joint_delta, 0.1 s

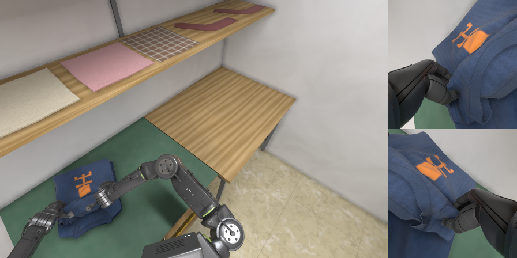R joints 106 2 -119 82 68 -65 103, 588 55 843, 5 4 -100, 98 -20 4, 11, tips 18 29 104, 18 54 106, 3 52 105, -11 51 102, -23 51 92. L joints 104 47 -117 89 71 -41 42, 637 247 844, 5 4 -100, -98 20 -4, 9, tips 13 -31 103, 18 -53 105, 3 -52 105, -10 -51 103, -23 -51 92. Torso joints 597. Base. Camera 45 -16 1766, 49 -44 -75, -65 -76 2

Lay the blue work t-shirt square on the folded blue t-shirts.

R503500497512492494512509t493491500i500501499m500505500r500506500l500507500 L501511499514487503510512t500510501i500497500m500496500r500494499l500494500
